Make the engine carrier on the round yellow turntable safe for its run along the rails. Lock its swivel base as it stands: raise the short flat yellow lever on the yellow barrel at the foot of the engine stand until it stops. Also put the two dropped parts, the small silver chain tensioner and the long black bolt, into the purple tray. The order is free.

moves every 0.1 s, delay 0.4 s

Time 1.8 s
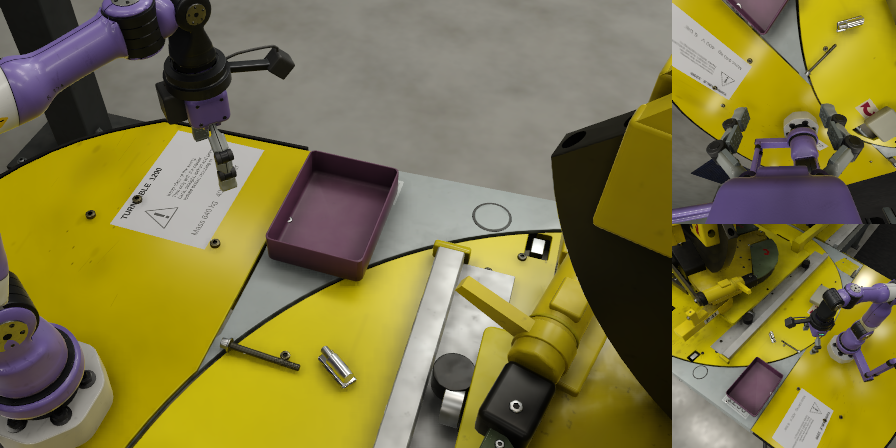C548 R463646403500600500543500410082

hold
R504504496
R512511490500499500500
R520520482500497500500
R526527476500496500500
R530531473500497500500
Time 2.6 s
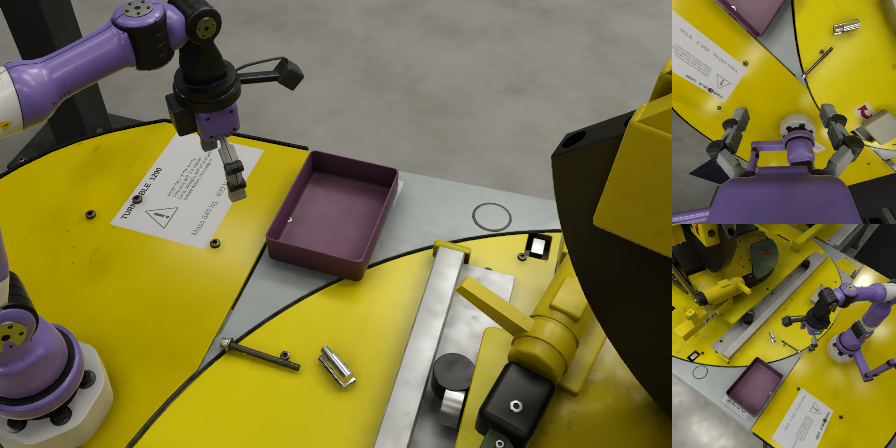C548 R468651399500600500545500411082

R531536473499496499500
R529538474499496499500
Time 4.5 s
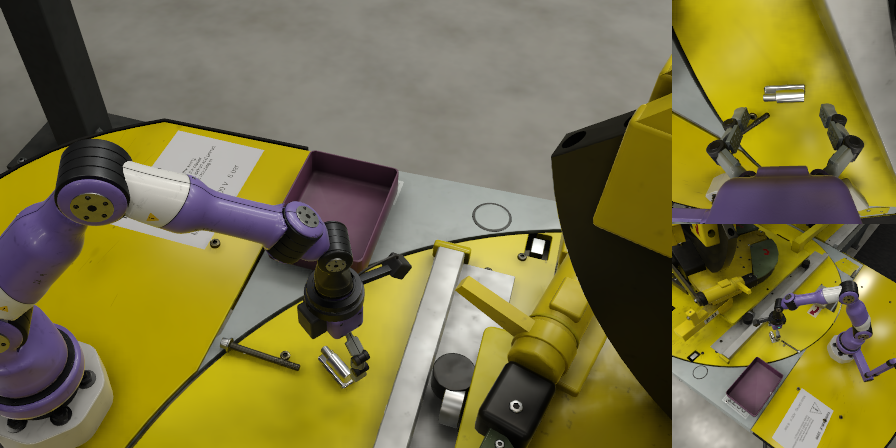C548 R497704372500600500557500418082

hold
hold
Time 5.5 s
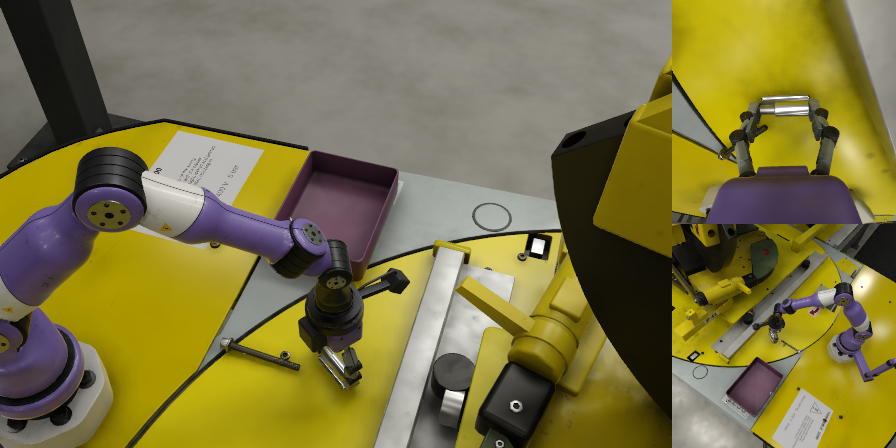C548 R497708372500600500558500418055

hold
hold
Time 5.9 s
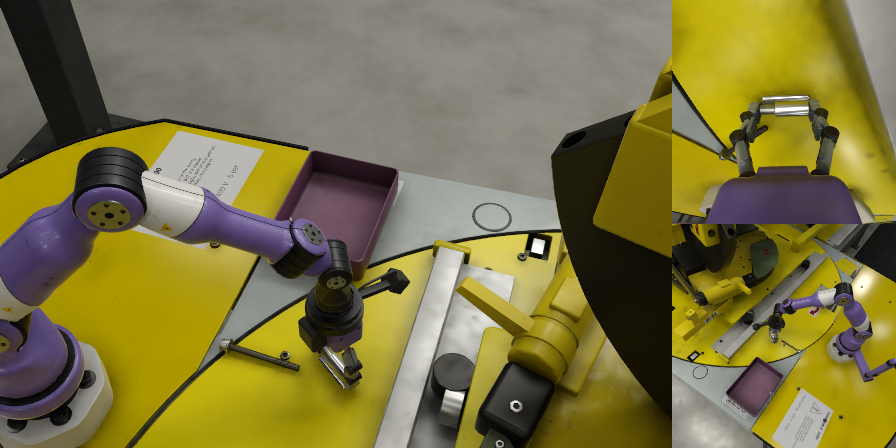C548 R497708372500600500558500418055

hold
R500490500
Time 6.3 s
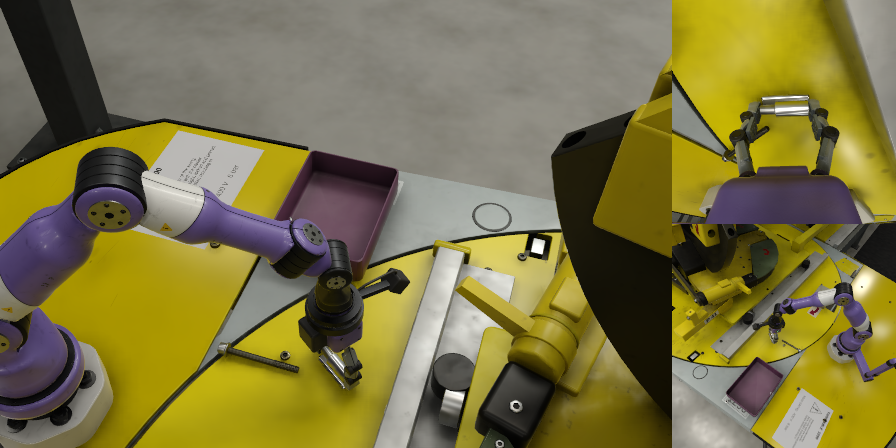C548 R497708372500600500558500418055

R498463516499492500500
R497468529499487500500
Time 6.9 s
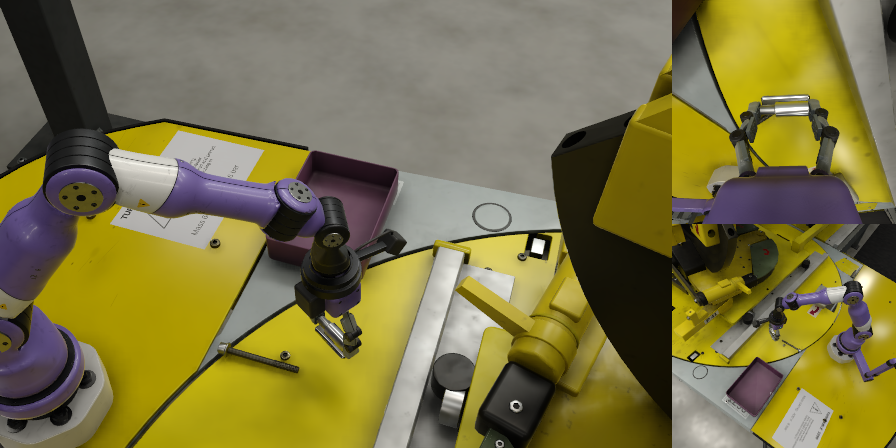C548 R496692379501600499567499425055

R493500551501482500500
R494502548501483500500
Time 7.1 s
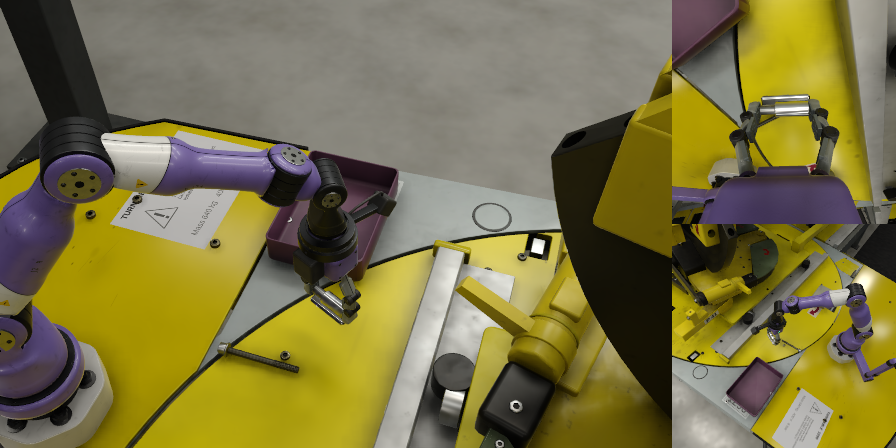C548 R495689390500600499575500434055

R495504543501485500500
R496507532501489500500
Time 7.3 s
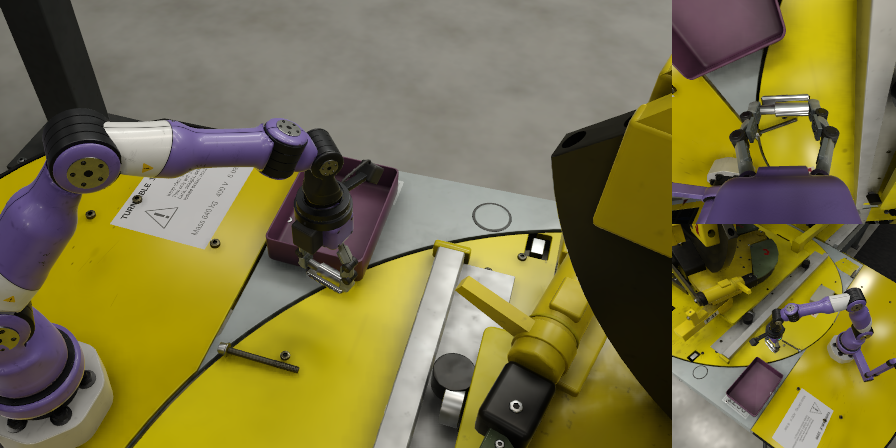C548 R494689401500600499583500445055

R497509521501494500500
R499506510
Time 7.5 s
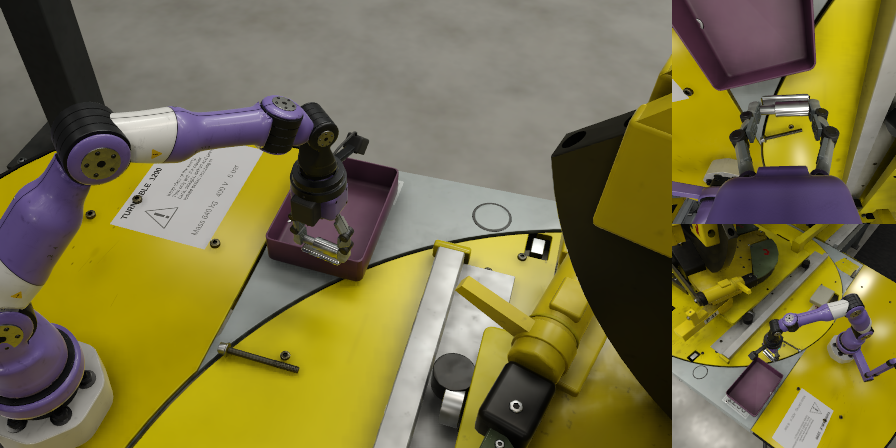C548 R492689411500600499590500456055

R500502503500499500500
hold
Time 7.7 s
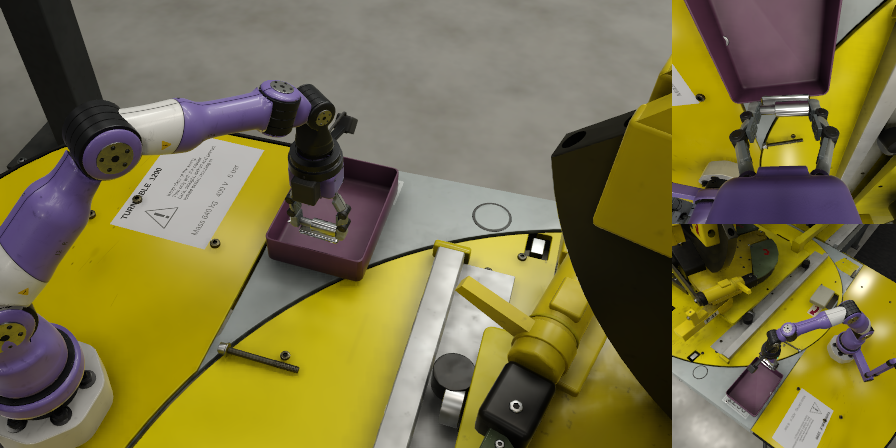C548 R491690419500600500593500464055

hold
R500510500
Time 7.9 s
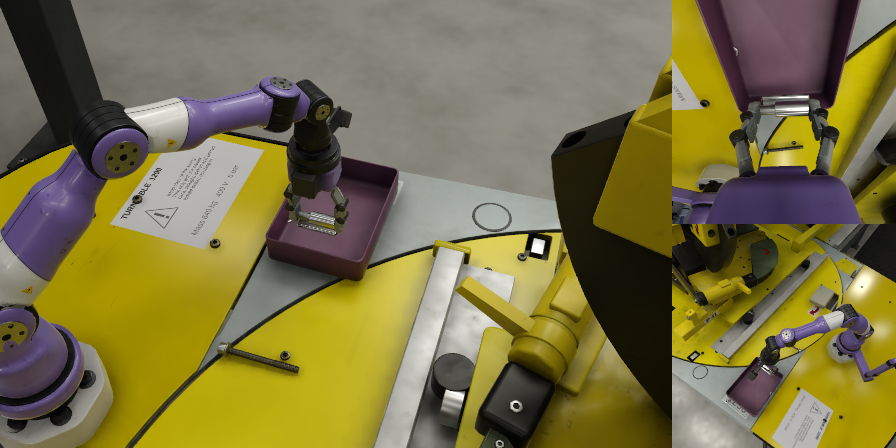C548 R491692421500600500594500466055

R500520500
R500526500
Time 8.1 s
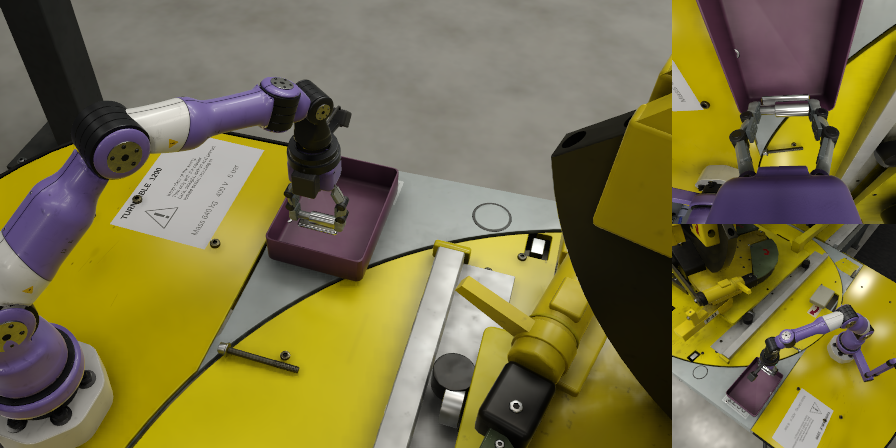C548 R491692421500600500594500466055

R500527500
R500522500
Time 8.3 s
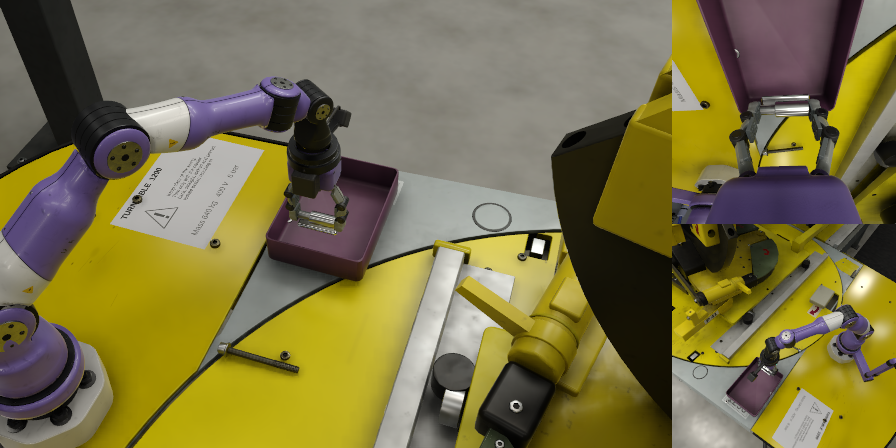C548 R491693421500600500594500466055

R500515500
R500509500
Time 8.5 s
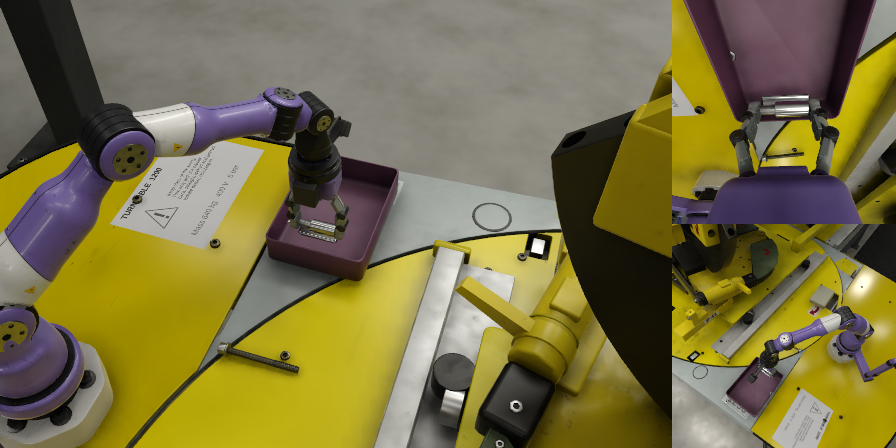C548 R491699421500600500594500466055

R500505500500500500515
R500502500
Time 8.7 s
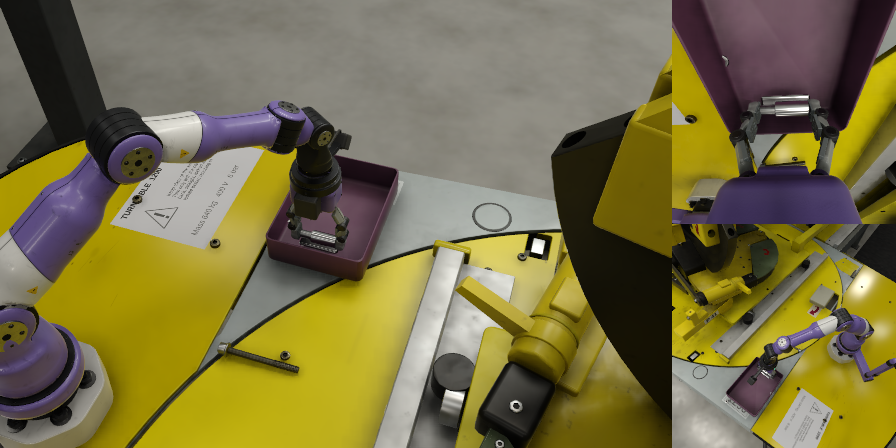C548 R491705421500600500594500466055

hold
hold
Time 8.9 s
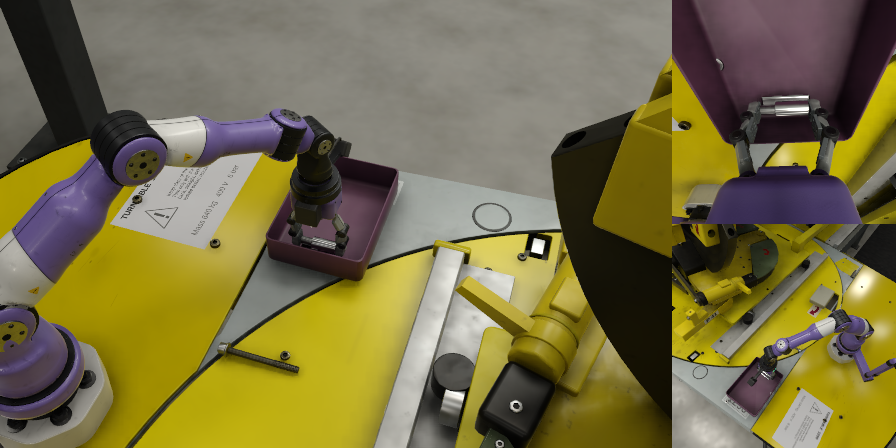C548 R491707421500600500594500466055

hold
hold
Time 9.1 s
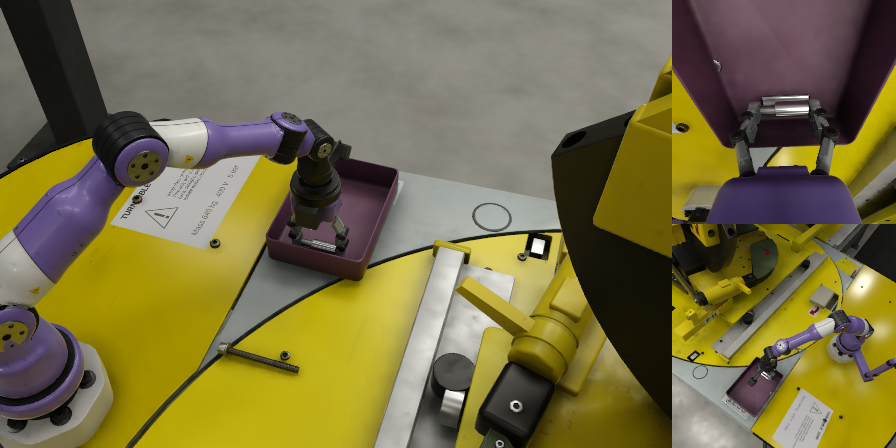C548 R491707421500600500594500466055

hold
hold
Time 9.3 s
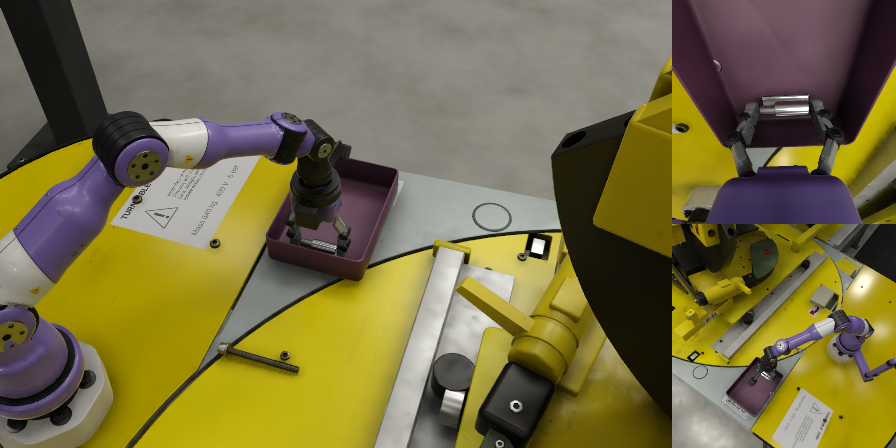C548 R491707421500600500594500466071

R500489500
R500477499500501500500
R499474497500506500500
R498475496500512500468
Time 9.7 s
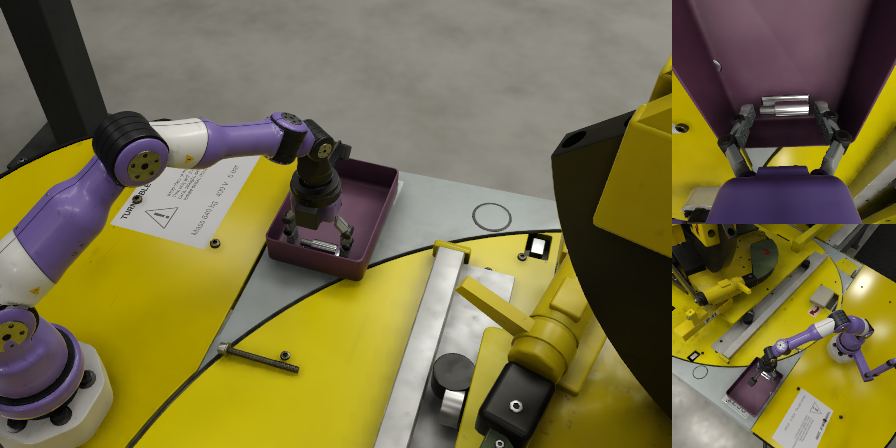C548 R491707421500600500594500466070

R496478493500516500500
R494481489500518501500
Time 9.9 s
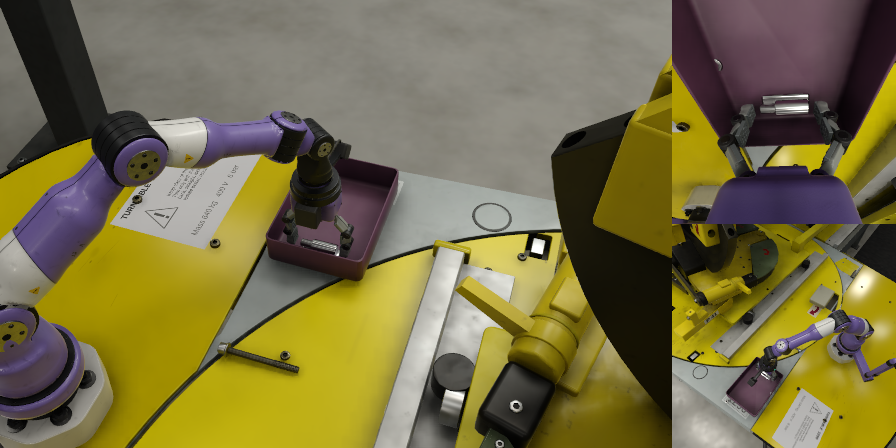C548 R491704421500600500594500466070

R493487484500518501500
R491492481500518500500
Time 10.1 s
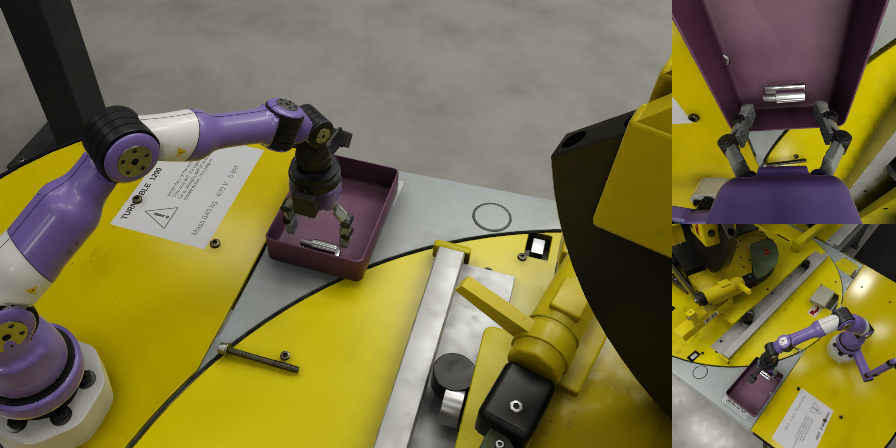C548 R491698421500600500592500460070

R490496480499518500500
R490499480499518500500
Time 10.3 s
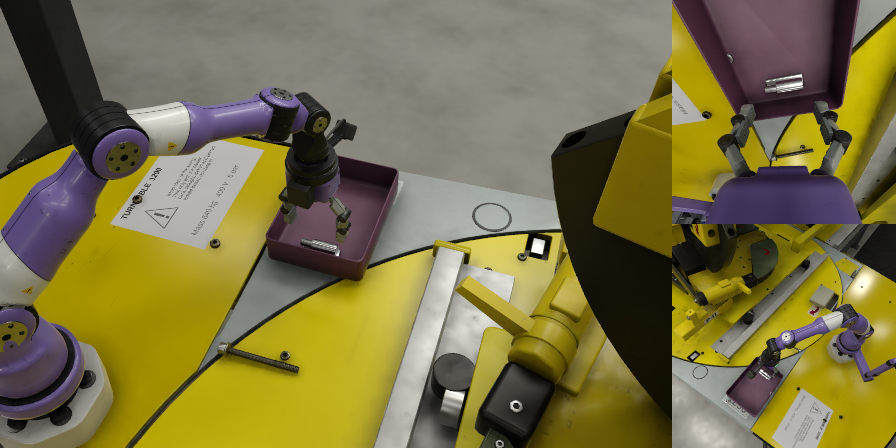C548 R490693419500600500586500449063

R490501480500518501500
R490501479500518501500
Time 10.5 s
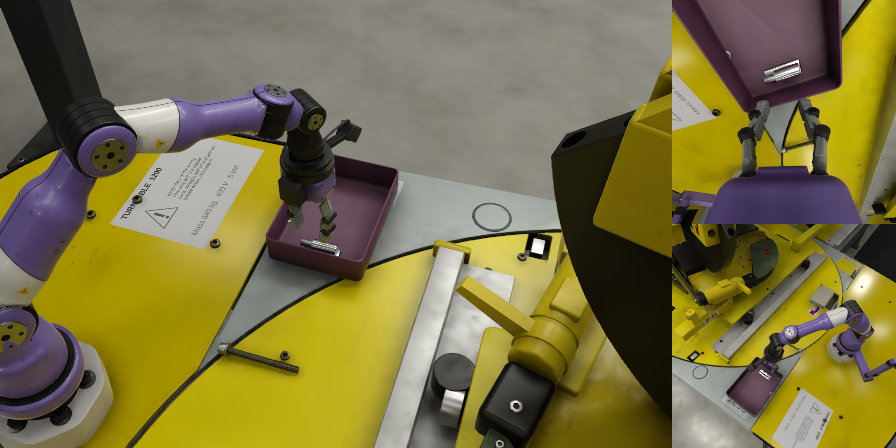C548 R488691415500600501578500437038

R490500479499517500500
R490500479499517500500
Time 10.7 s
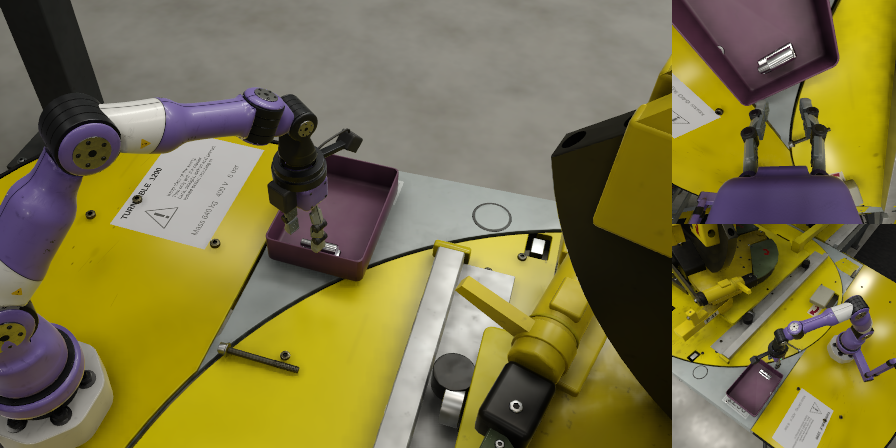C548 R486690411500600500568500427038

R490501480500518501500
R490501480500518501500
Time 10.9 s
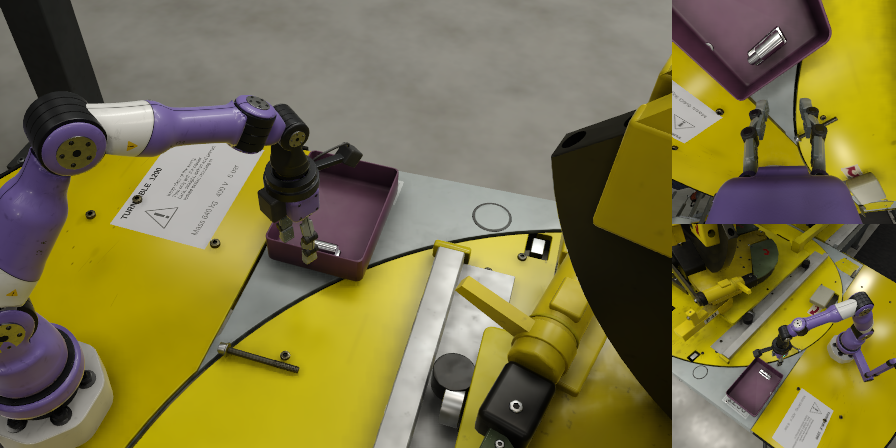C548 R484690406500600501557500418038

R490501479499518500500
R490502479499518500500
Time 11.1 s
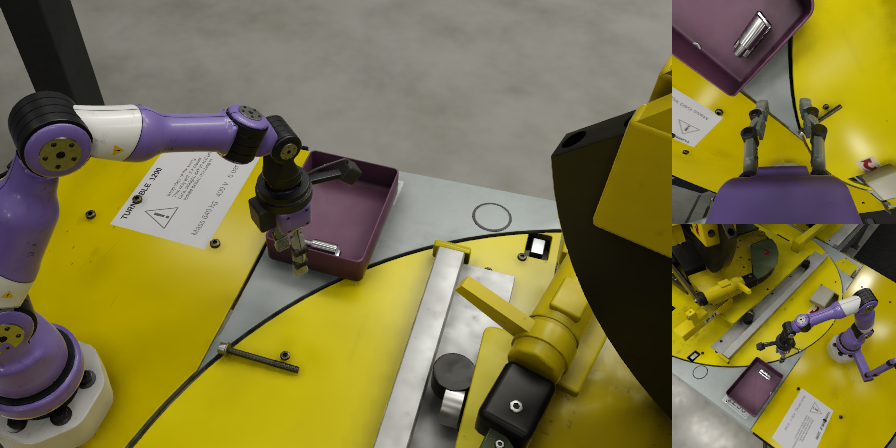C548 R481690401501600500546500411038

R490503480500518501500
R490503480500518501500
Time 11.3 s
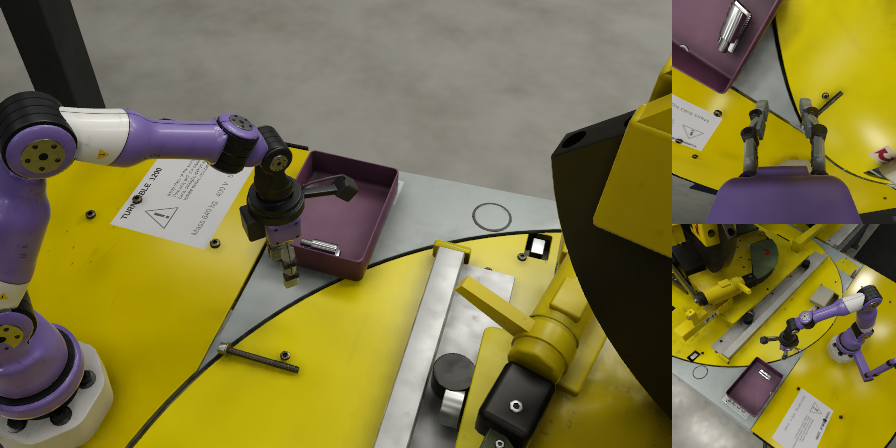C548 R479691397500600501533501406038

R490504479499518500500
R491505480499517500500
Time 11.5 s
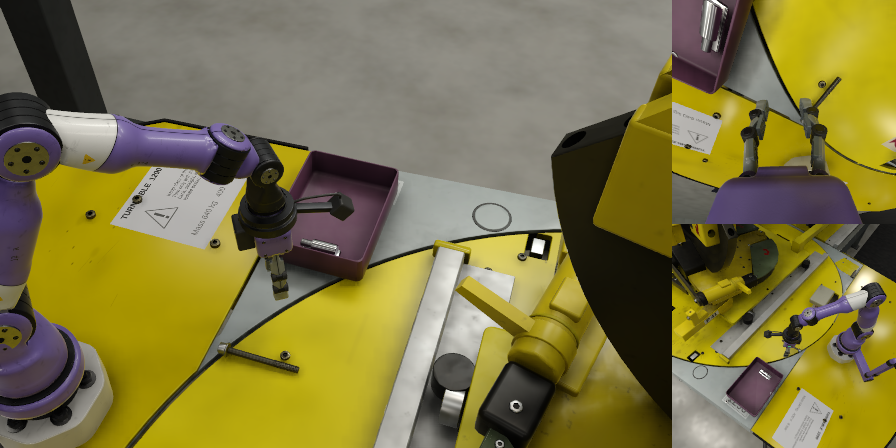C548 R477691392500600500520500402038

R491507482500516500500
R492509484500516500500
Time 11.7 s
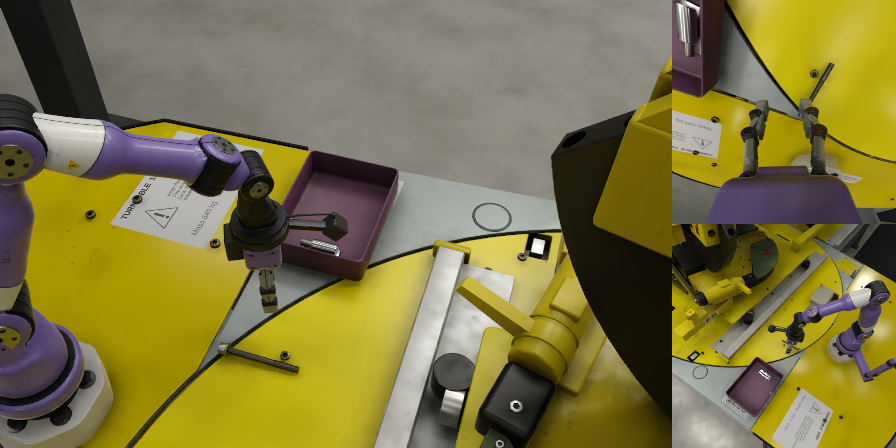C548 R475692388500600501506501400038

R494511488499511501500
R497511493499506501500
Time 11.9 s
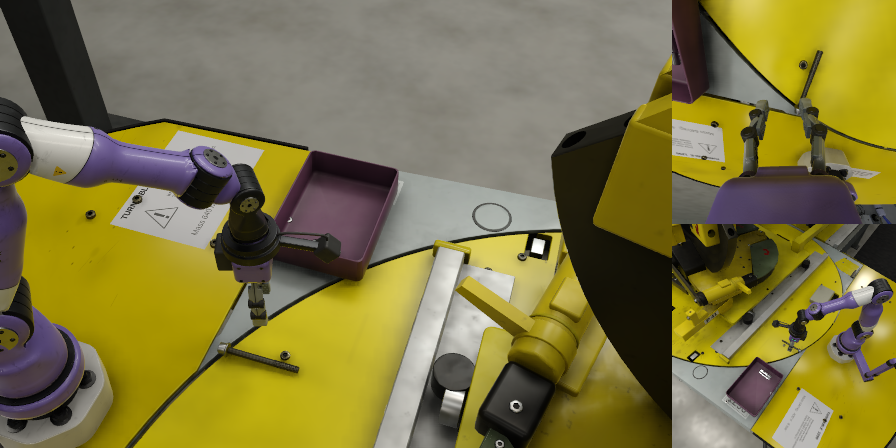C548 R472693383500600500492500400038

R499507497
hold
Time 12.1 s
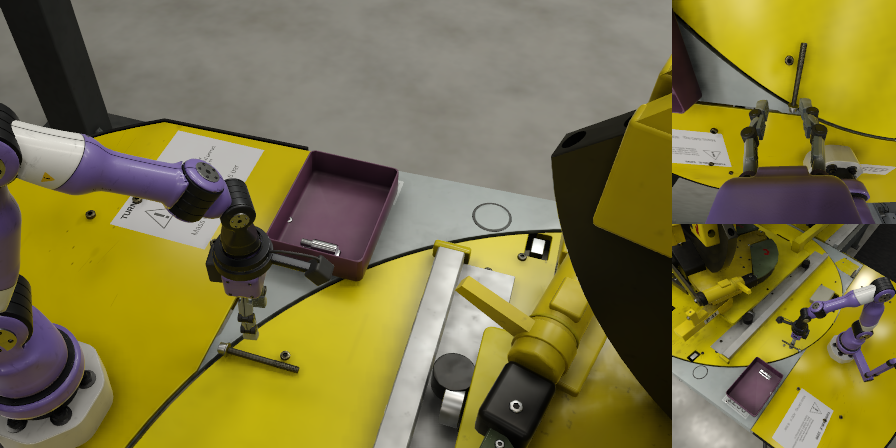C548 R470694379500600501480501402038

hold
hold
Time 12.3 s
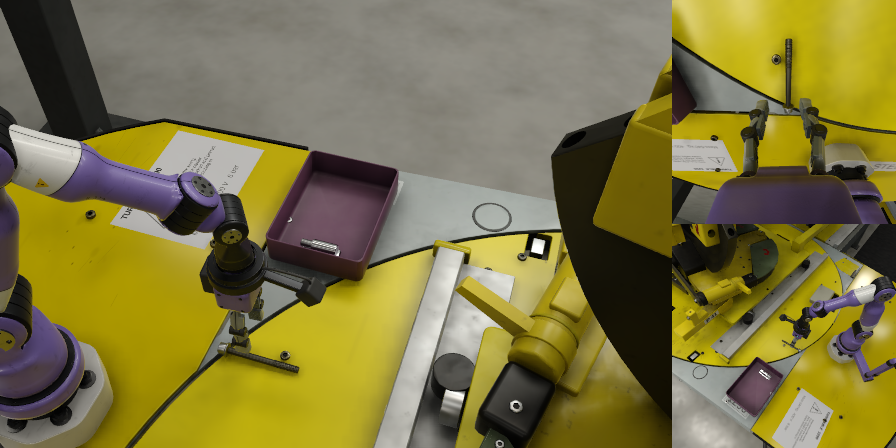C548 R469697377500600500473500404038

R500512500
R500524499
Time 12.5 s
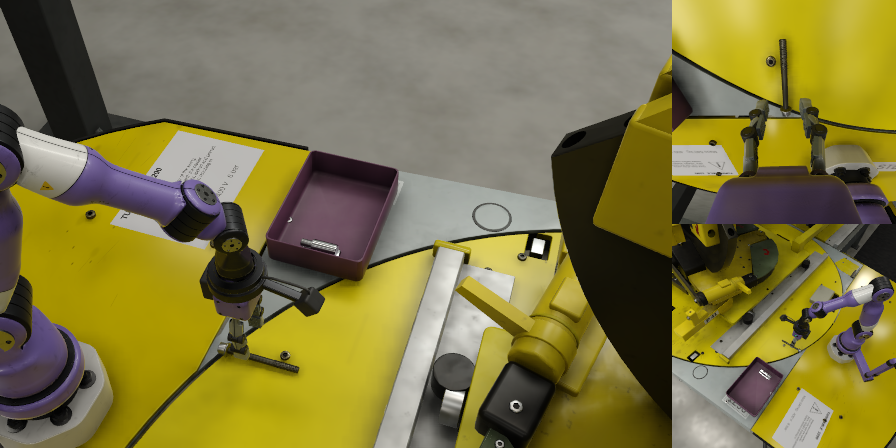C548 R469698377500600500471500404038

R500524499
R500519500500500499480
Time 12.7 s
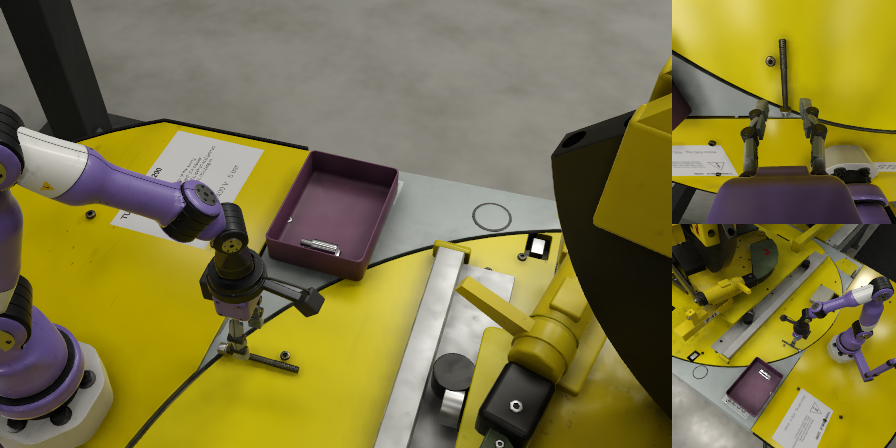C548 R469698377500600500471500404038

R500512500
R500506500
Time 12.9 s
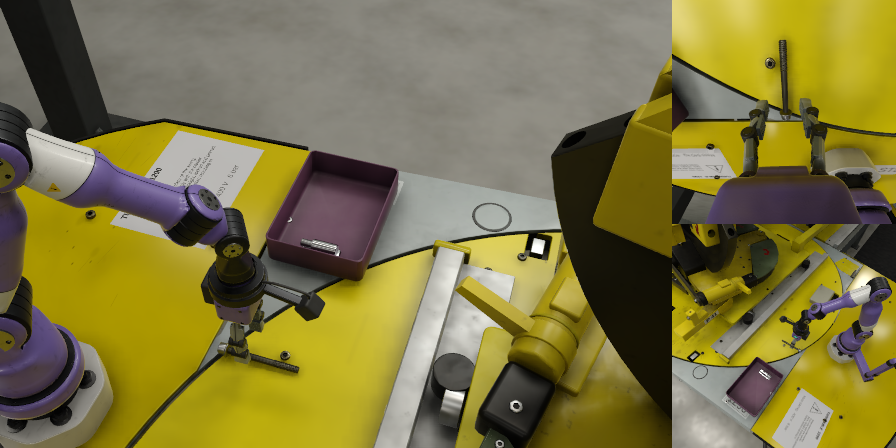C548 R469703376499600500471500404038

hold
hold
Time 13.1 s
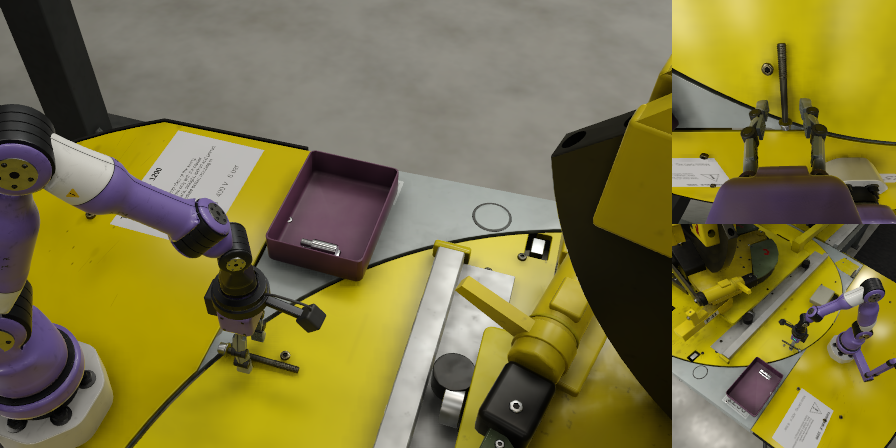C548 R469708376500600500471500404038

R500500500500500500482
hold
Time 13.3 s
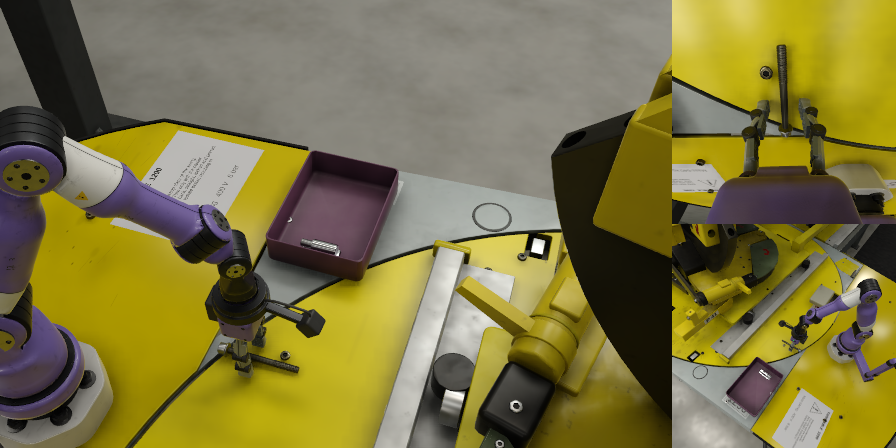C548 R469709376500600500471500404020

hold
hold
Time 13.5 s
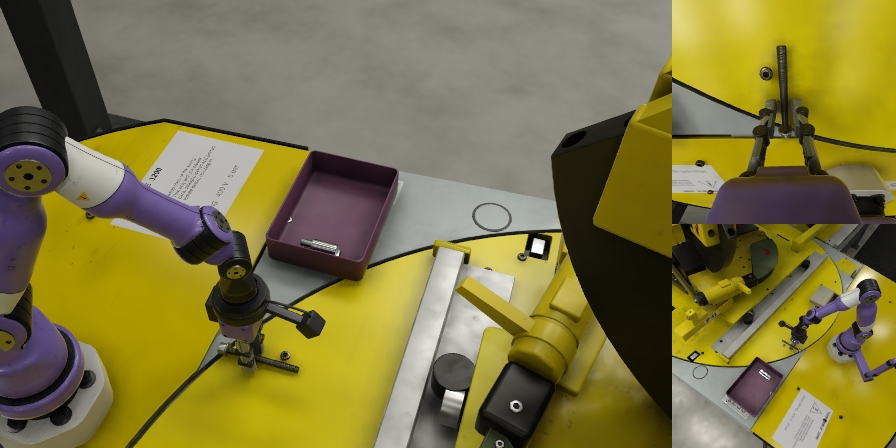C548 R469709376500600500471500404018

hold
hold
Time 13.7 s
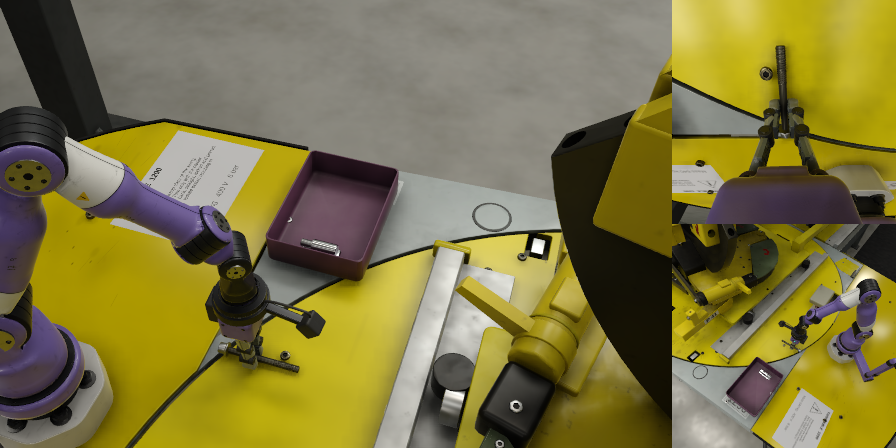C548 R469709376500600500471500404008

R500488500
R500476502
R504466509
R508462517
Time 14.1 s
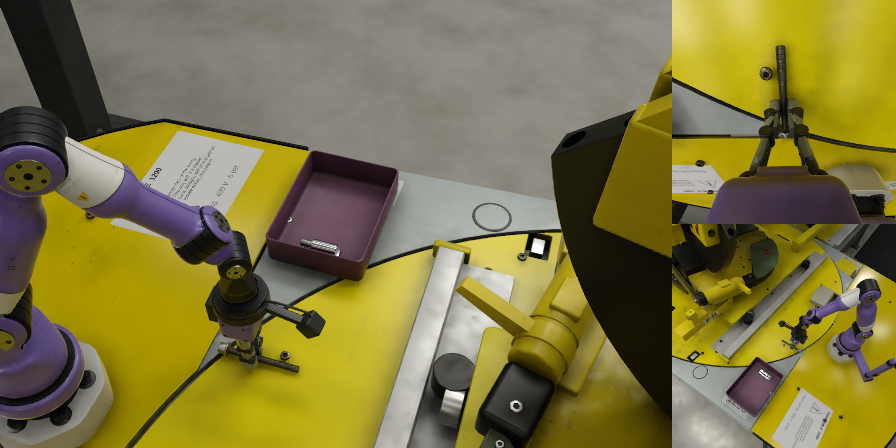C548 R469709376500600500471500404008

R513469530
R517480541
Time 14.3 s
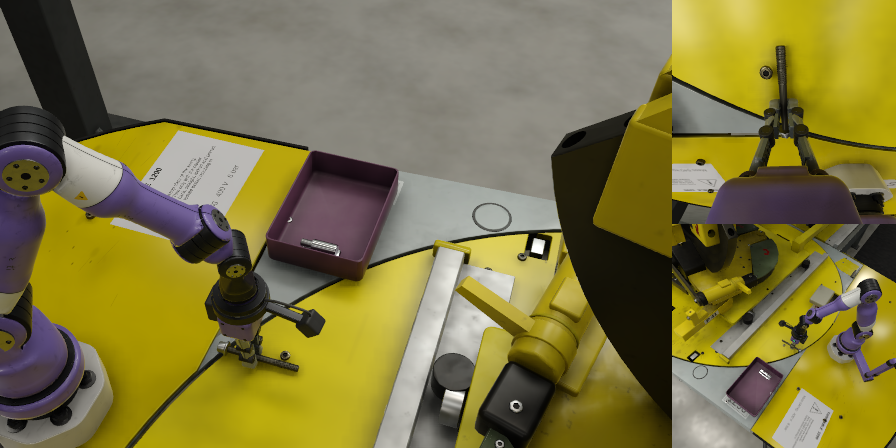C548 R469706376500600500471500404008

R520490547
R521496549
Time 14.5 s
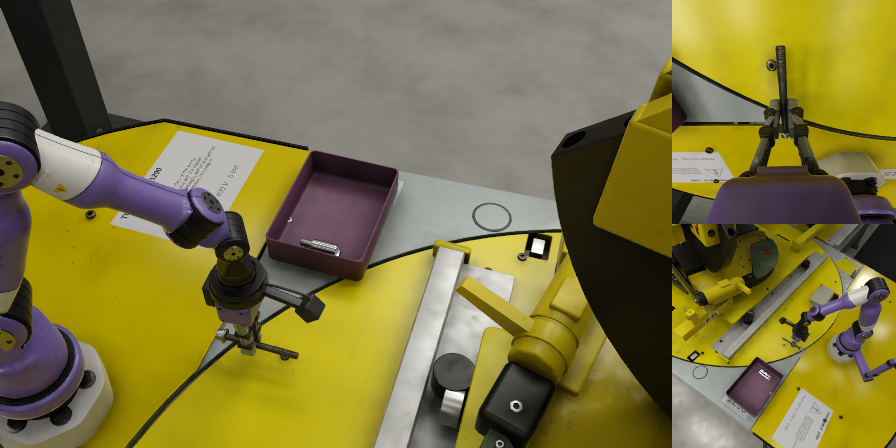C548 R470698379501600500471500404008

R521499550
R521500550
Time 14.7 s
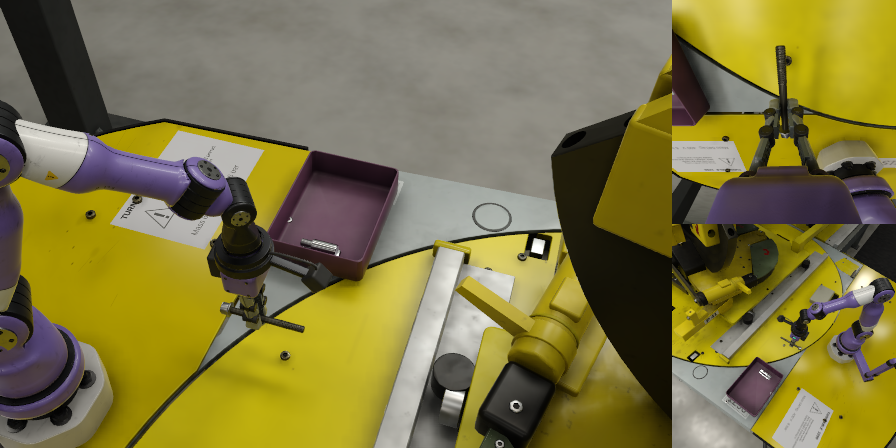C548 R474692386500600499471499404008

R521500549
R521500548
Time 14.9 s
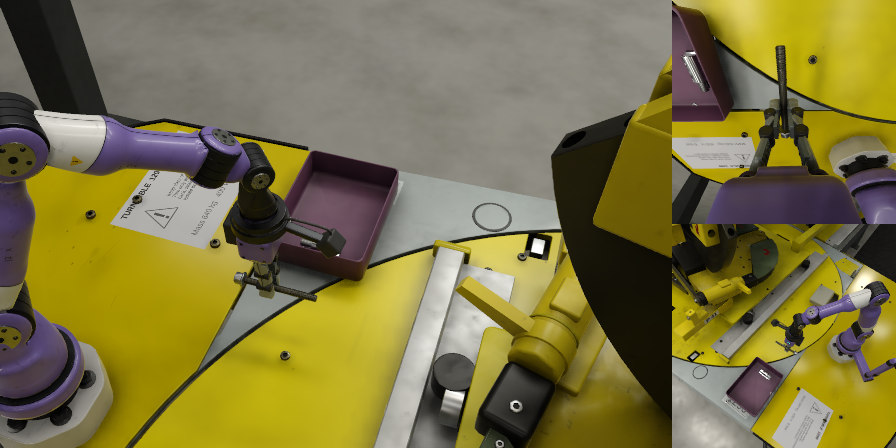C548 R478690397500600499471499404008

R519501545
R518503541
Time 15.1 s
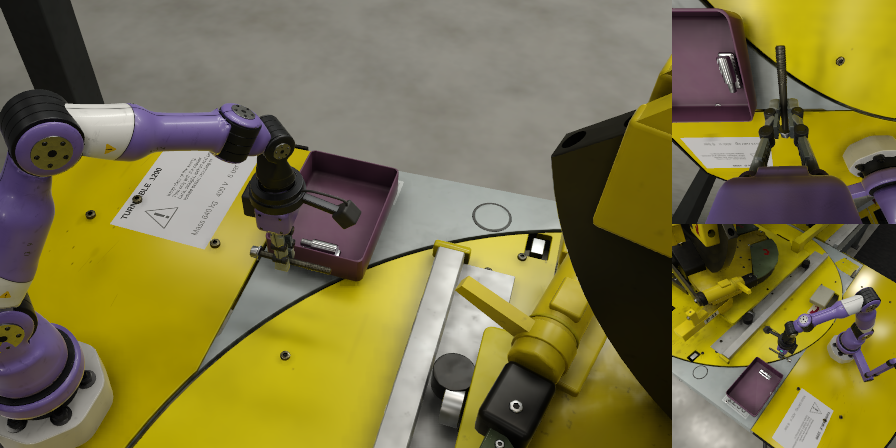C548 R483690408500600499471499404008

R514506533
R510509523
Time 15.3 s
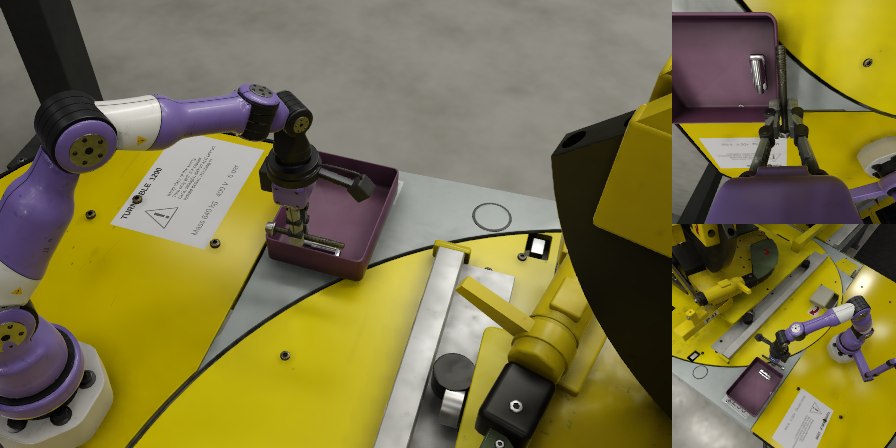C548 R487690418500600499471499404008

R505507513
R502503505
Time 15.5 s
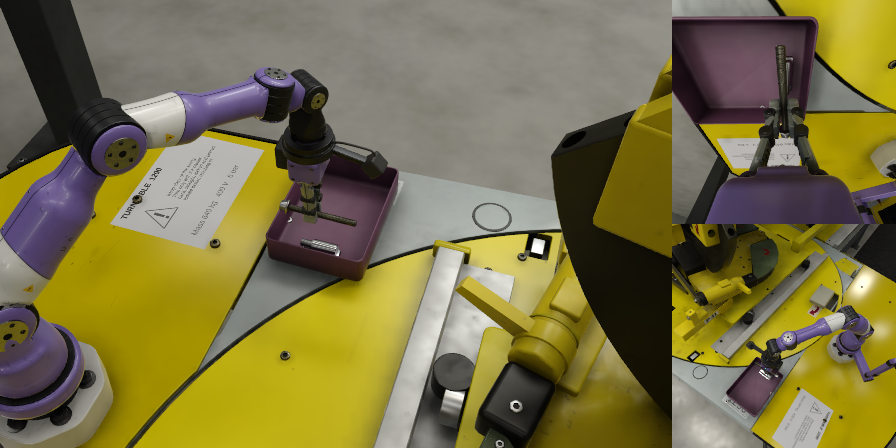C548 R491690428500600499471499404008

R501501501
hold
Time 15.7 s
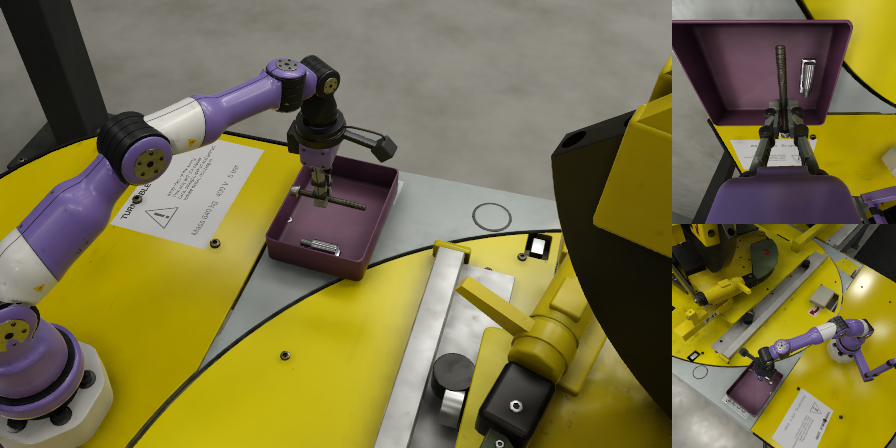C548 R494691434500600499471499404008

hold
R500507500
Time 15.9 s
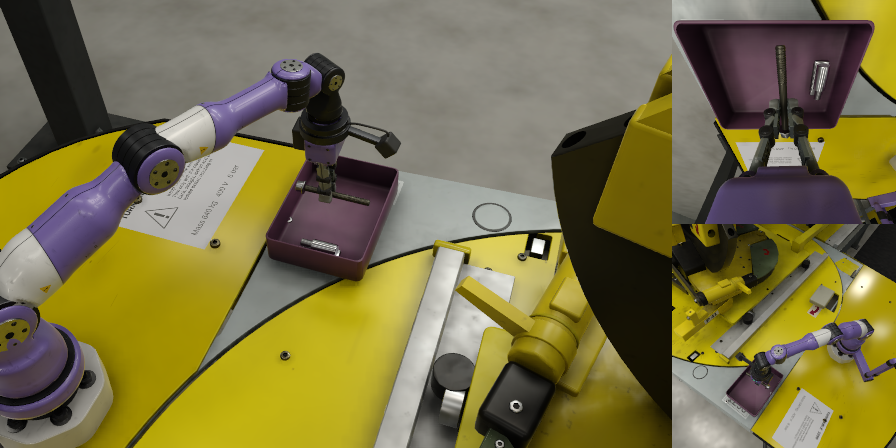C548 R495693436500600500471500404008

R500516500
R500524500
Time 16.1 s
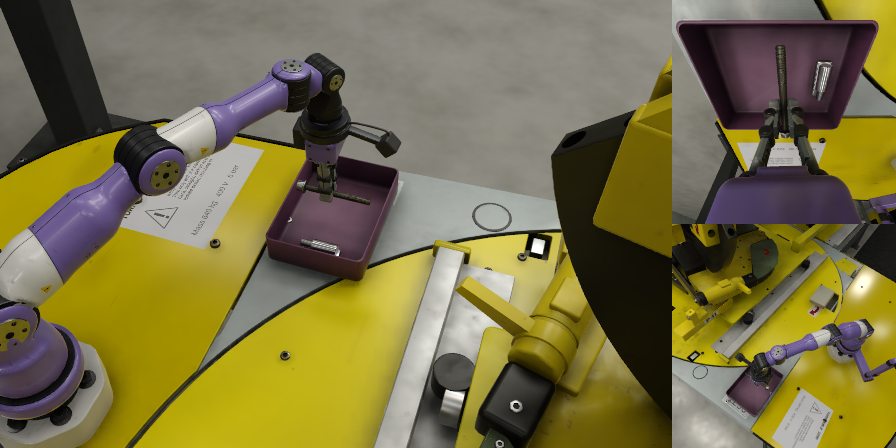C548 R495693436500600500471500404008

R500527500
R500524500
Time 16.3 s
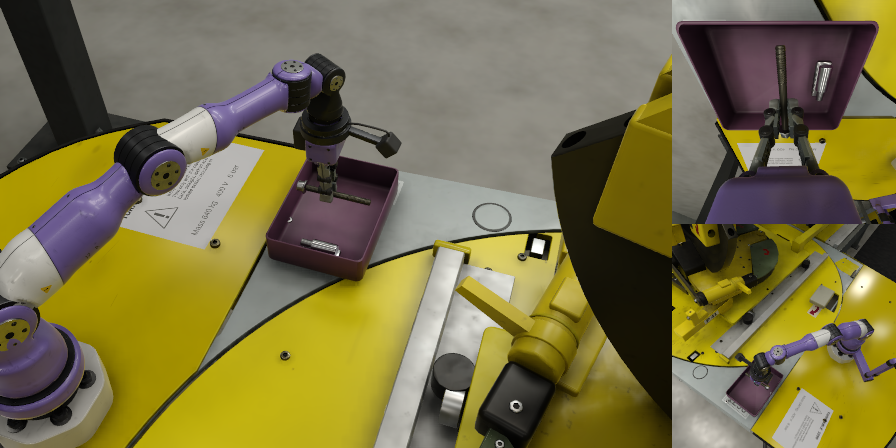C548 R495693436500600500471500404008

R500517500
R500510500
